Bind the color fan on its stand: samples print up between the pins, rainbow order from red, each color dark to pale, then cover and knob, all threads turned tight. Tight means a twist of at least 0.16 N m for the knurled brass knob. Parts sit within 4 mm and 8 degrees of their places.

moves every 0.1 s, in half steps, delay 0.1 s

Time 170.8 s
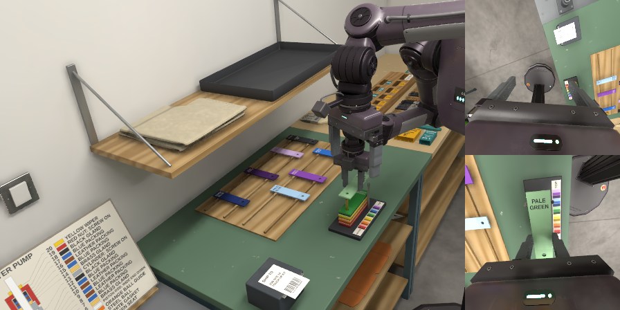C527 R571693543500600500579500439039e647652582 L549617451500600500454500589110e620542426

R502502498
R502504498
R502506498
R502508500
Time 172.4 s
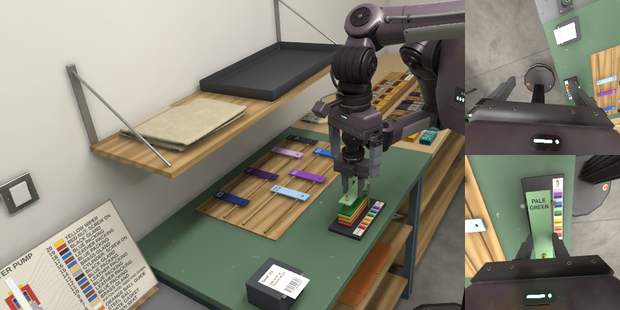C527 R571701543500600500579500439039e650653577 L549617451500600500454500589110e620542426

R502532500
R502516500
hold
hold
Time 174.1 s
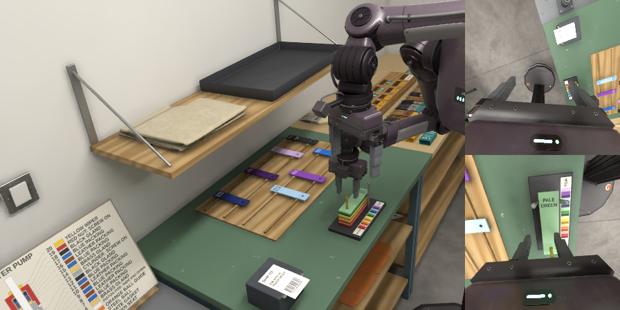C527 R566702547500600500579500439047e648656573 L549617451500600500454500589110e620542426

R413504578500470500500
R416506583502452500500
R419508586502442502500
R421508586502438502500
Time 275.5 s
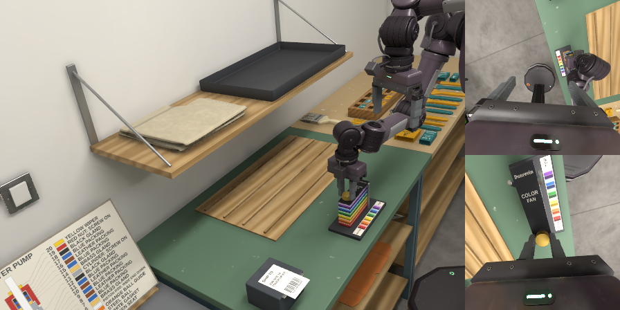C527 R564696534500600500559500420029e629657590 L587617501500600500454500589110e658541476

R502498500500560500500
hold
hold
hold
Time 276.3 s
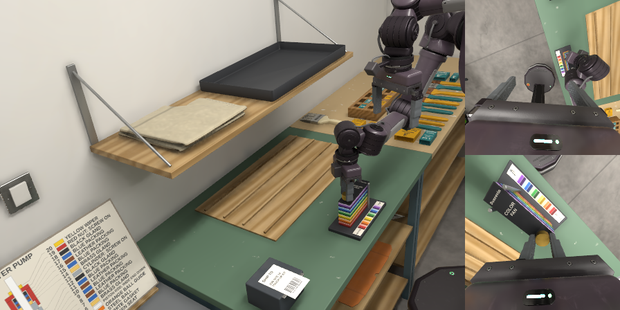C527 R564696534500600500517500401029e626656590 L586617501500600500454500589110e658541476

hold
R502498500
R502498500500492500500
R502498500500456500500
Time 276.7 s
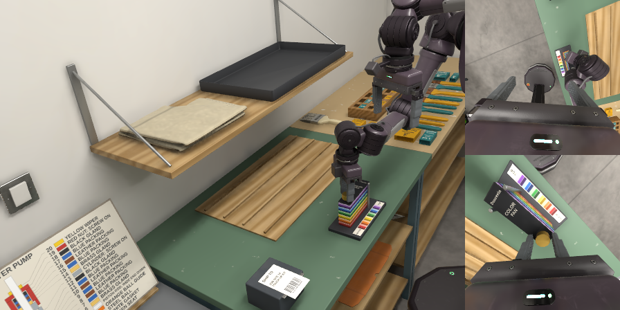C527 R564696535499600500518500402038e626656591 L587617501500600500454500589110e658541476

R502498500500418500500
R502498500500400500500
R504498501500398500500
R502498498500398500500
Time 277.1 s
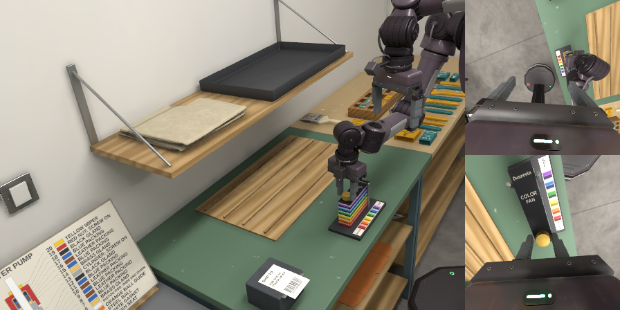C527 R564696535500600500572500430038e629657590 L587617501500600500454500589110e658541476

R502498500500398500500
R502498500500398500500
R502498498500398500500
R504500499500398500500
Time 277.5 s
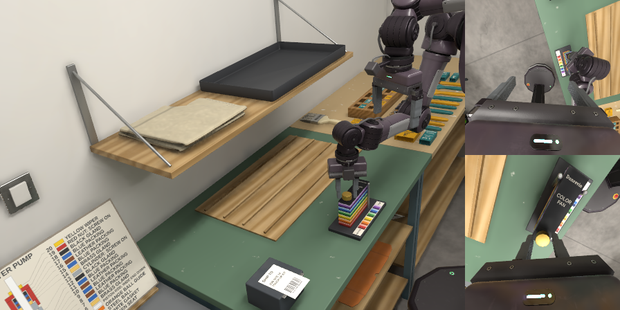C527 R564696535500600500600500501038e633658589 L587617501500600500454500589110e658541476

R504498501500398500500
R502498500500398500500
R502498500500398500500
R502498500500398500500
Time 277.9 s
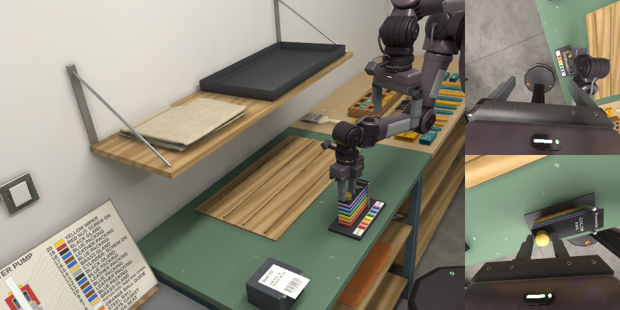C527 R564696535500600500570500572038e637659587 L587617501500600500454500589110e658541476

R502498500500398500500
R502500498500398500500
R502500500500406500500e501494476
R502498500500442500500
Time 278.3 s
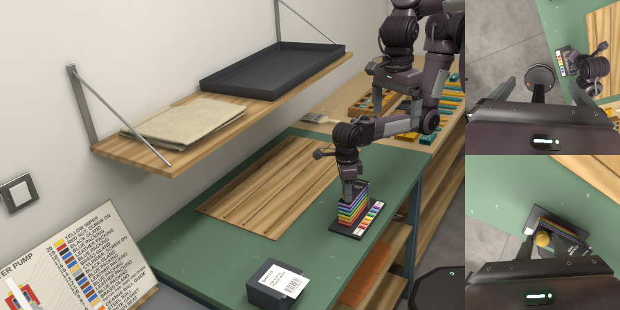C527 R564696535500600500500500600038e639659584 L587617501500600500454500589110e658541476

R504498501502480500500
hold
R502498500500500500500
hold
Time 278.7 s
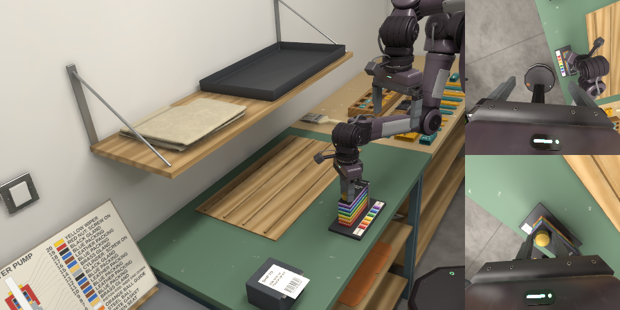C527 R564696535500600500482500598038e639659582 L587617501500600500454500589110e658541476

hold
R502498500500502500462
hold
hold
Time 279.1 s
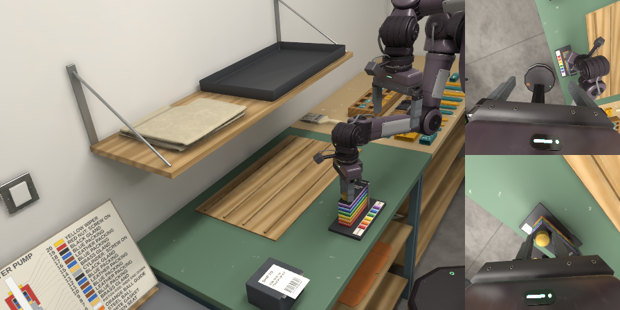C527 R564696535500600500483500599038e639659582 L587617501500600500454500589110e658541476

hold
hold
hold
R504498501500506500500
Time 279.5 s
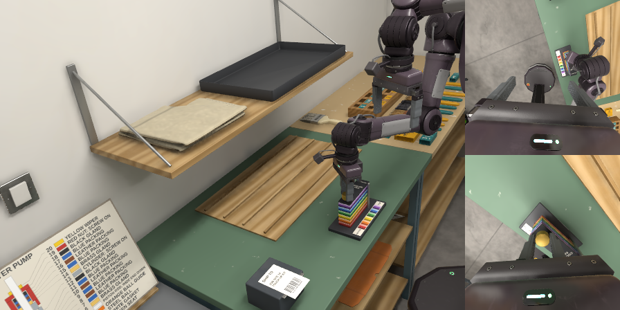C527 R564696535500600500483500599029e639659582 L587617501500600500454500589110e658541476

R504498501500542500500
R504498501500582500500
R504498501500600500500
R502498500500602500500
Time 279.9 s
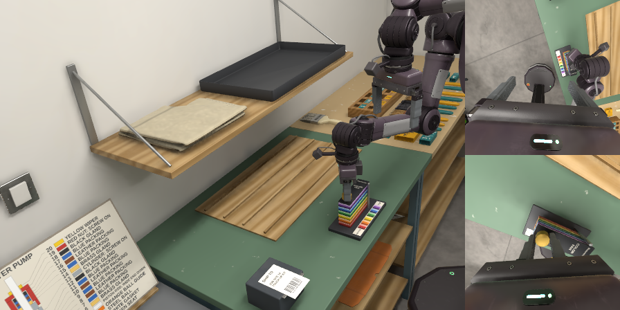C527 R564696535500600500525500597029e639659583 L586617501500600500454500589110e658541476

R502498500500602500500
R502498500500602500500
R502498500500602500500
R502498500502602502500
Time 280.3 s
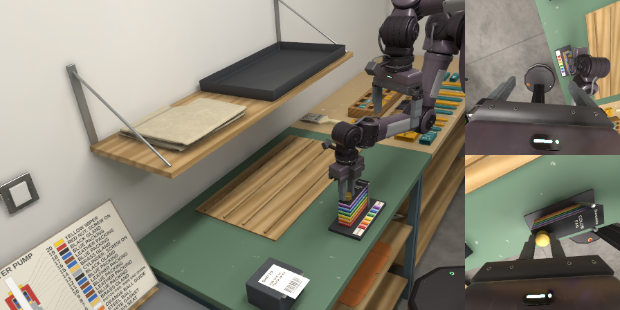C527 R564696535500600500586500551029e637659586 L587617501500600500454500589110e658541476

R502498500502602500500
R502498500500602500500
R502498500500602502500
R502498500500602500500
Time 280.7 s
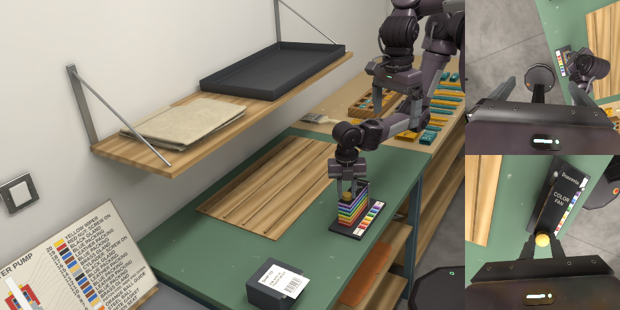C527 R564696535500600500597500475029e633658589 L587617501500600500454500589110e658541476

R502498500500602500500e484494499
R502498500500602502500
R502498500500604500500
R502498500502596500500
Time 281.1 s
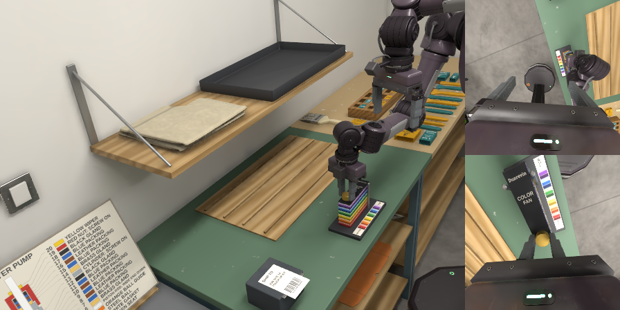C527 R564696534500600500551500414029e630657590 L587617501500600500454500589110e658542476

R502498500502558500500
hold
hold
R502498500500500500510
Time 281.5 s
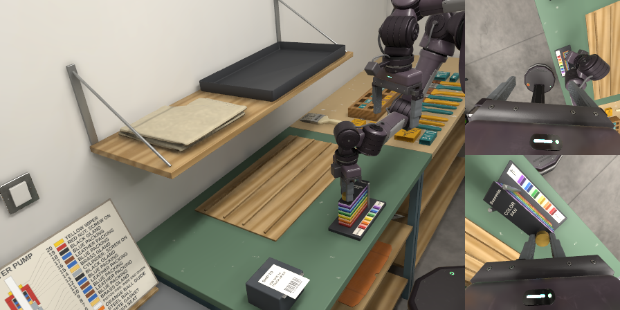C527 R564696534500600500517500402029e626656590 L587617501500600500454500589110e658542476

R502498500500500500509
hold
hold
hold
hold
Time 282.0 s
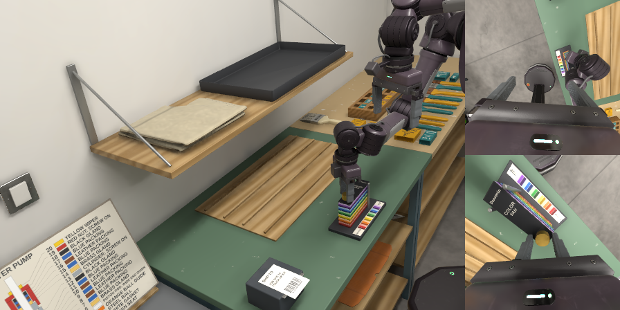C527 R564696534500600500517500402038e626656590 L586617501500600500454500589110e658542476

R504498501500494502500
R504498501500456502500
R504498501500418500500
R502498500500400500500
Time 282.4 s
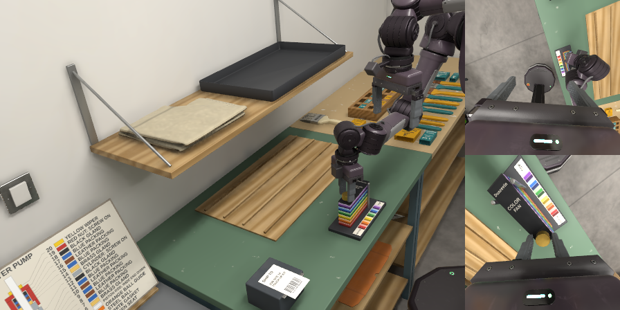C527 R564696535500600500539500408038e627656590 L587617501500600500454500589110e658542476

R502498500500398500500
R502498498500398500500
R504498499500398500500
R504498501500398500500
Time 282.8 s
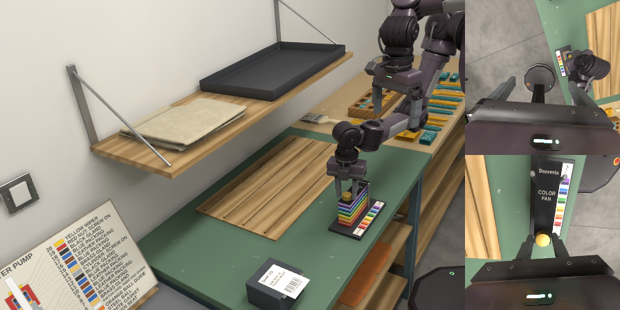C527 R564696535500600500593500463038e632658589 L587617501500600500454500589110e658542476

R502498500500398500500
R502500500500398500500
R502498500500398500500
R502498500500398500500
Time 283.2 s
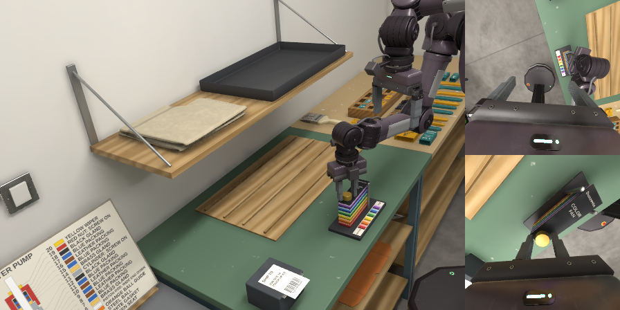C527 R564696535500600500592500539038e635659588 L587617501500600500454500589110e658542476

R502498498500398500500
R502498498500398500500
R504498501500398500500
R504498501500398500500
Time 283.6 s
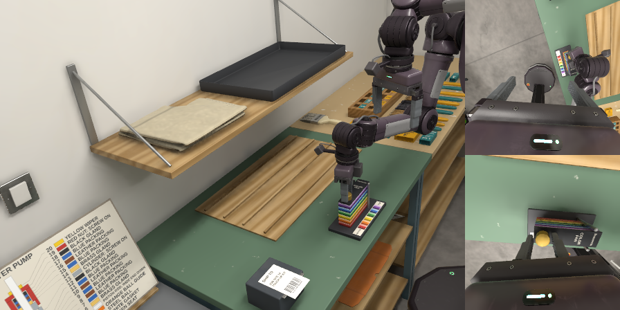C527 R564696534500600500537500593038e638659585 L587617501500600500454500589110e658542476

R502498500500404500500
R502498500500442500500
R502498500500480500500
hold
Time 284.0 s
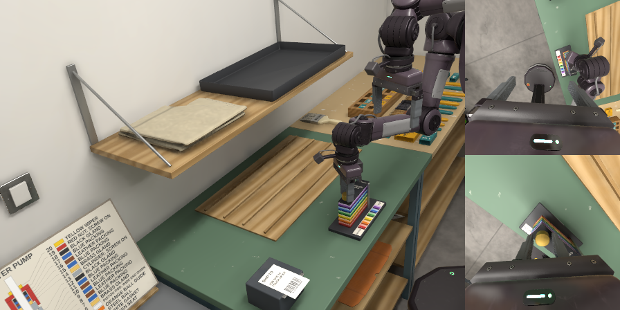C527 R564696535500600500483500598038e639659583 L587617501500600500454500589110e658542476

hold
R502498500500502500462
hold
hold
hold
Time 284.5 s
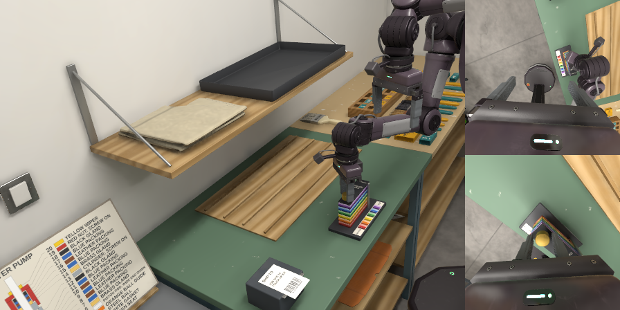C527 R564696535500600500482500598034e639659582 L587617501500600500454500589110e658542476

hold
hold
R504500501500508500500
R504500501500544500500
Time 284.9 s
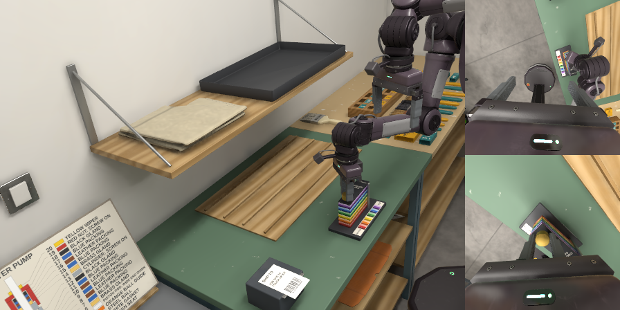C527 R564696535500600500483500599029e639659582 L587617501500600500454500589110e658542476

R504500501500582500500
R504500501500598500500
R504500501500602500500e491498504
R504500501500602500500
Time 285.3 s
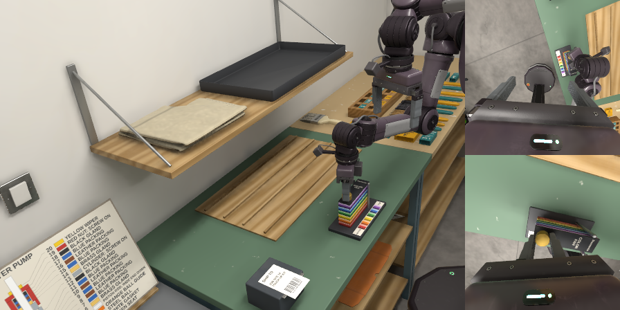C527 R564696535500600500543500590029e638659585 L586617501500600500454500589110e658542476

R504500501500602500500
R504500501500602500500
R502500500500604500500
R502500500500604500500
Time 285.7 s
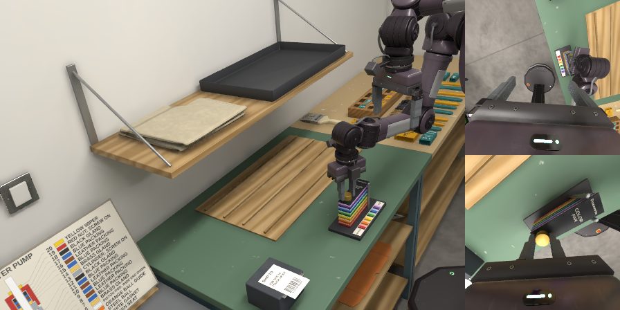C527 R564696535500600500594500534029e636659587 L586617501500600500454500589110e658542476

R502500500500602500500
R502500500500602500500
R502500500502602500500
R502500500502602500500
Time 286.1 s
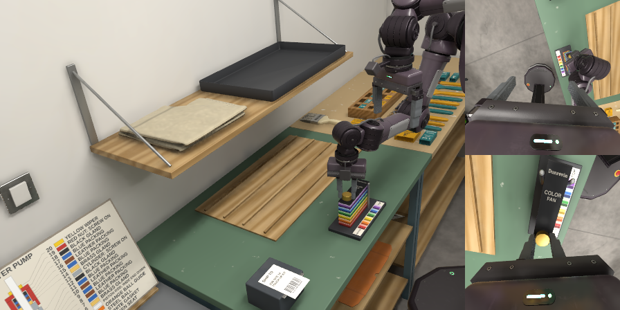C527 R564696535500600500590500457029e633658589 L587617501500600500454500589110e658542476

R502500500500602500500
R502500500500602502500
R502500500502596500500
R502500500500560500500
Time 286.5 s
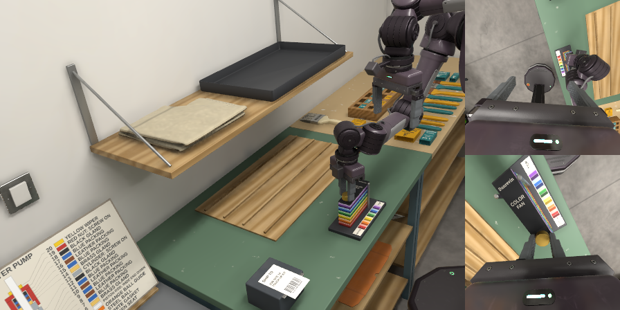C527 R564696534500600500534500406029e628656590 L587617501500600500454500589110e658542476

hold
hold
R502500500500498500510
R502500500502498500509
hold
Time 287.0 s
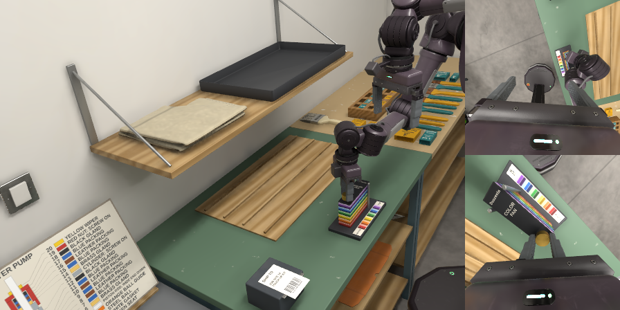C527 R564696534500600500517500401029e626655590 L587617501500600500454500589110e658542476

hold
hold
R504496501
R504496501500492500500
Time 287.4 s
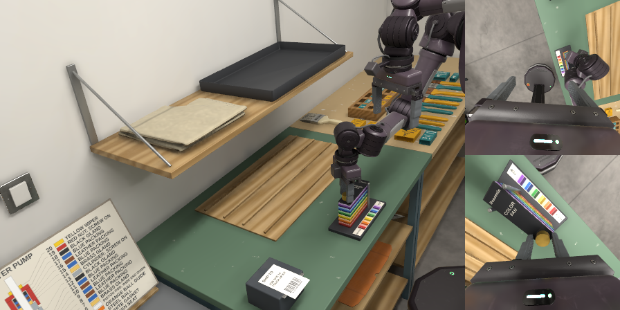C527 R564696535500600500517500402038e626655590 L586617501500600500454500589110e658542476

R502498500500456500500
R502498498498418500500
R504498501498402500500
R502498500500398502500
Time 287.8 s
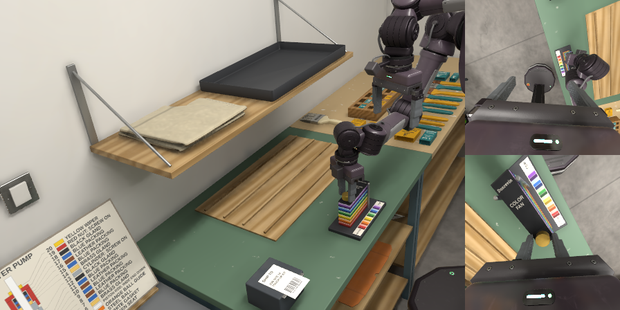C527 R564696535500600500548500412038e628656590 L587617501500600500454500589110e658541476

R502498500500396500500
R502496498500398500500
R502498498500398500500
R502498500500398500500
